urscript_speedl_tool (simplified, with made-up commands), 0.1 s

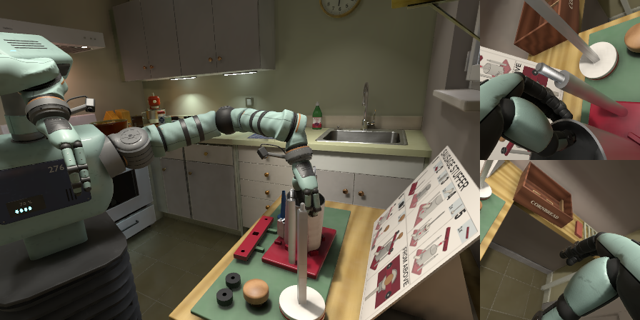R -299 146 436, 0 100 0, 65 0 -76, 81, tips 13 -10 103, 18 89 104, 3 90 105. L 136 295 561, 2 99 14, -30 -13 94, 11, tips 9 -28 103, 18 -48 104, 4 -54 104. Base. Camera 448, -2 28 96, 100 6 0

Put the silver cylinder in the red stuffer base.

right: speedl(in_tool([0.000, 0.000, 0.000, 0.00, 0.00, 0.00]), a=5)
right: rq_move(0)
right: set_thumb([0.000, 0.000, 0.000])
right: set_index([0.000, 0.000, 0.000])
right: set_middle([0.000, 0.000, 0.000])
left: speedl(in_tool([0.000, 0.000, 0.000, 0.00, 0.00, 0.00]), a=5)
left: rq_move(203)
left: set_thumb([0.005, 0.012, 0.004])
left: set_index([0.000, -0.023, 0.005])
left: set_middle([0.000, -0.020, 0.010])
set_base([0.000, 0.000, 0.00])
